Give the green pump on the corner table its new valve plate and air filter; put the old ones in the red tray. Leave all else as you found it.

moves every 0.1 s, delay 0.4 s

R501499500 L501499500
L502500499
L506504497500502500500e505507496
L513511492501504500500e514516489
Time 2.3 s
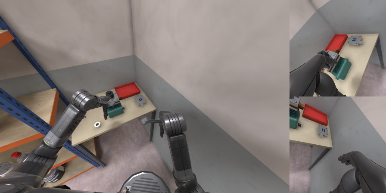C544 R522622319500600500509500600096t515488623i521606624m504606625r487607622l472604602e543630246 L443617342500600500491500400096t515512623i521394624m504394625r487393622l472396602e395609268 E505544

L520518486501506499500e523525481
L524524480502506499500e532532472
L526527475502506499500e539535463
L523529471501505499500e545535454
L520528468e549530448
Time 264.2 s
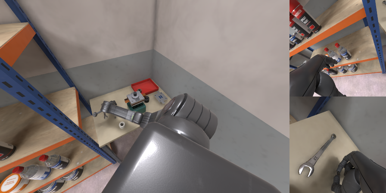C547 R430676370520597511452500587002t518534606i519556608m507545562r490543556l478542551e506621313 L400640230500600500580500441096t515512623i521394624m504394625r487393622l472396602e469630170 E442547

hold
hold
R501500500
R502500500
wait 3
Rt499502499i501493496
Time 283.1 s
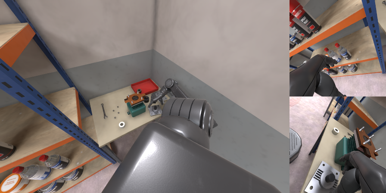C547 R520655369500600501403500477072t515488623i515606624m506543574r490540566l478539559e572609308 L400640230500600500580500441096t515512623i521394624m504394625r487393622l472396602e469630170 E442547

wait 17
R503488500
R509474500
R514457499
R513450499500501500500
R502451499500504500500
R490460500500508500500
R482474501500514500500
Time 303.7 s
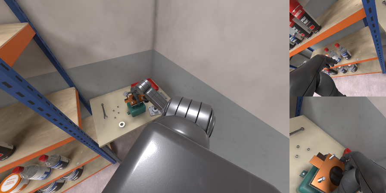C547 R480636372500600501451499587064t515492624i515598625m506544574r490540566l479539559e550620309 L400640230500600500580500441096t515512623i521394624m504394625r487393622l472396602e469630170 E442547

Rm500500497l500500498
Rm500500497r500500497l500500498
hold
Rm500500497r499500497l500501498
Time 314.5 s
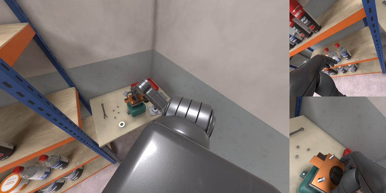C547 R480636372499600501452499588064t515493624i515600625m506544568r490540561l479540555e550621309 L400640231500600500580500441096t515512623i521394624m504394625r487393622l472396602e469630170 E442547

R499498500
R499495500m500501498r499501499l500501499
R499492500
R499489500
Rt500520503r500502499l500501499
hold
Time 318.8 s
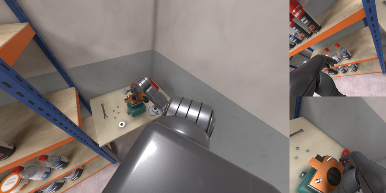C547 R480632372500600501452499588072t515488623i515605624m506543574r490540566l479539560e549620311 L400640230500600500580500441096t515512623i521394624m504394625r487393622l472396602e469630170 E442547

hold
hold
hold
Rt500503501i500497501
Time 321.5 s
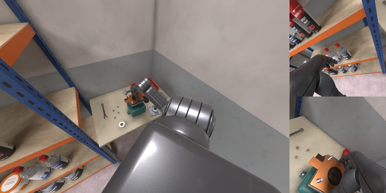C547 R480632372499600501452498588052t515500626i516589628m506545563r490542556l478542551e549620311 L400640231500600500580500441096t515512623i521394624m504394625r487393622l472396602e469630171 E442547

R499499500
hold
Rt501510501
hold
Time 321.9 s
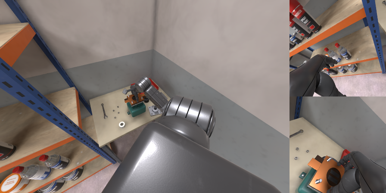C547 R480631372499600501452499588048t515504626i515588627m506545563r490543556l478542551e549620311 L400640231500600500580500441096t515512623i521394624m504394625r487393622l472396602e469630170 E442547

hold
Ri500491501
Rt500502500i500499500m500499504r500499502l500499501
Rt500490498i500511498m500498507r500499504l501499504
Rt500483497i500520496m500499507r500497509l501497508
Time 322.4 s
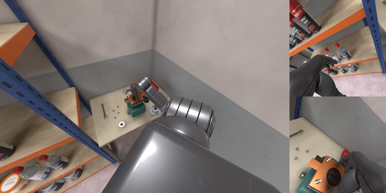C547 R480631372499600501452499588048t515504626i515588628m506545563r490543556l478542551e549620311 L400640230500600500580500441096t515512623i521394624m504394625r487393622l472396602e469630170 E442547

Rt500481496m500499508
Rt500489497m500500506
Rt500497499r500500502l500500502
hold
R499500499r500500501
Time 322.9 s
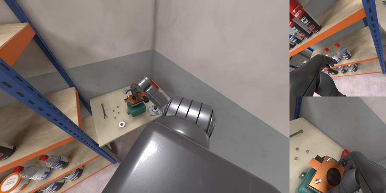C547 R480631372499600501452499588068t515490624i515603624m506543571r490540564l479539558e549620311 L400640230500600500580500441096t515512623i521394624m504394625r487393622l472396602e469630170 E442547

hold
R499501499
R499500499
R500499499
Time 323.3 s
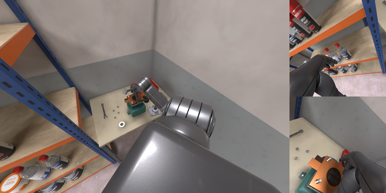C547 R480631372499600501452498588072t515487623i515605624m506543575r490540566l478539560e549620311 L400640230500600500580500441096t515512623i521394624m504394625r487393622l472396602e469630170 E442547

hold
hold
hold
R498503501500499500500
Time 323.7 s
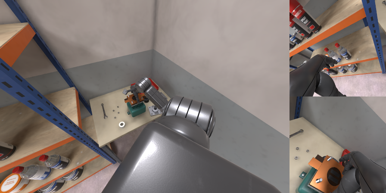C547 R480632372499600501452498588072t515487623i515605624m506543575r490540566l478539560e549620311 L400640230500600500580500441096t515512623i521394624m504394625r487393622l472396602e469630170 E442547

R497507501
R498510500
R498509500
hold
hold
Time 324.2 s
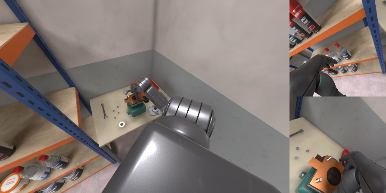C547 R480633372499600501451499587072t515487623i515605624m506543575r490540566l478539560e550620310 L400640230500600500580500441096t515512623i521394624m504394625r487393622l472396602e469630170 E442547

hold
Rt500508502i500498501
Rt500510502i500495502
Rt500509501
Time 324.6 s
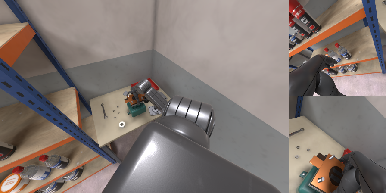C547 R480635372499600501451498587072t515487623i515605624m506543575r490540566l478539560e550621309 L400640230500600500580500441096t515512623i521394624m504394625r487393622l472396602e469630170 E442547

Rt500501501i500495501
R499500500t500506501m500500499
Rt500514503i500490502m500500497r500500498l500500498
Rt501524503i500485503r500500497l501500497
Rt501525503i500484503m500500497
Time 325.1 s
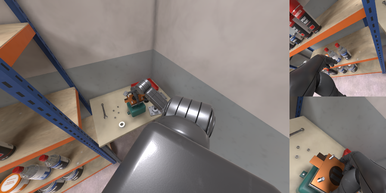C547 R480635372499600501451498587065t515492624i515601625m506543575r490540566l478539560e550621309 L400640230500600500580500441096t515512623i521394624m504394625r487393622l472396602e469630170 E442547

Rm500500497r500500497l501501497
Rt500522503m500500497r500500497
Rm500500497l500500498
Rm500500497r500500497l500500498
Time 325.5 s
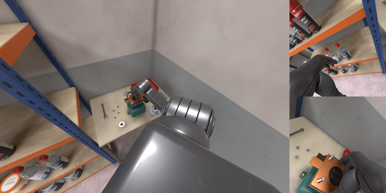C547 R480635372499600502451498587064t515493624i515599626m506543572r490540563l479539557e550621309 L400640231500600500580500441096t515512623i521394624m504394625r487393622l472396602e469630171 E442547

hold
Rt501522503m500500497r500501497l500501498
hold
Rm500500497l500501498
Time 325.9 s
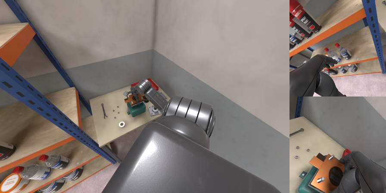C547 R480635372499600502451498587064t515493624i515599626m506544567r490540560l479540554e550621309 L400640231500600500580500441096t515512623i521394624m504394625r487393622l472396602e469630171 E442547

R499500500m500501498r500501498
R498498500
R498495500
R498491500m500501499r499502499l500501499
R499491500
hold
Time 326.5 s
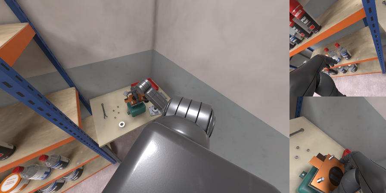C547 R480635372499600502451498587064t515493624i515599626m506544563r490542556l478541551e550621309 L400640230500600500580500441096t515512623i521394624m504394625r487393622l472396602e469630170 E442547

Ri501486502
Ri501491501
hold
R499500501500500500500
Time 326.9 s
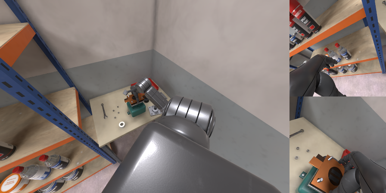C547 R480632372499600502451498587057t515496625i515590628m506545562r490543555l478542551e549620311 L400640231500600500580500441096t515512623i521394624m504394625r487393622l472396602e469630171 E442547

hold
hold
R498501502
hold
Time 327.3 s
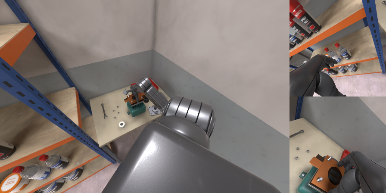C547 R480632372499600502451497587054t515496625i515585628m506545562r490543555l478542551e550620311 L400640231500600500580500441096t515512623i521394624m504394625r487393622l472396602e468630171 E442547

Rt500512501i500503499m500499502r500499502l500499501
Rt500501500i500513498m500499506r501496503l501498503
Rt500492498i500521496m500497509r500498508l501498505
Rt500490498i500523495m500499508r500499508l501498507
Rt500490497i500518494m500500506
Rt500496499i500507498r500500502l500499504
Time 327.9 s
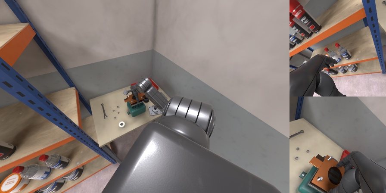C547 R480631371498600503451497587051t515498625i515583629m506545563r490543556l478542551e550620310 L400640231500600500580500441096t515512623i521394624m504394625r487393622l472396602e468630171 E442547

Ri500502499r500500502
hold
R498499501
R497499503499500499500
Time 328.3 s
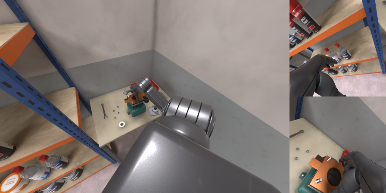C547 R480632371498600502451497587073t515487623i515605624m506543573r490541565l479539558e550620310 L400640230500600500580500441096t515512623i521394624m504394625r487393622l472396602e469630170 E442547

R497498503
R497498502
R498498500
hold
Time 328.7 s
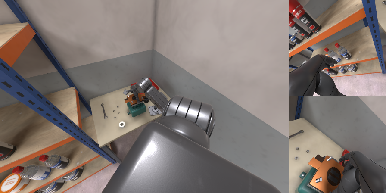C547 R480632372499600502451498587073t515487623i515606623m506544574r490540566l478539560e549620311 L400640230500600500580500441096t515512623i521394624m504394625r487393622l472396602e469630170 E442547

hold
R499499500
hold
hold
